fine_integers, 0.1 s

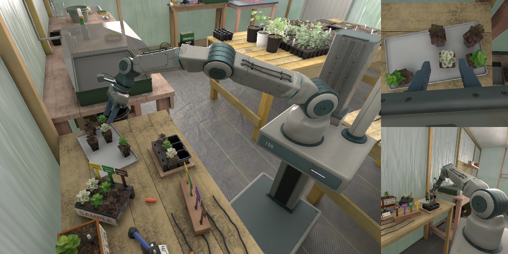R 606 -576 135, 55 -10 -83, -18 -98 0, 49. Camera 861 200 682, -53 -57 -63, -74 67 1
60565,-57595,13489,29463,-2755,8920,4865

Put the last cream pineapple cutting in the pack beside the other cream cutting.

60936,-57956,12627,29333,-3245,8858,4865
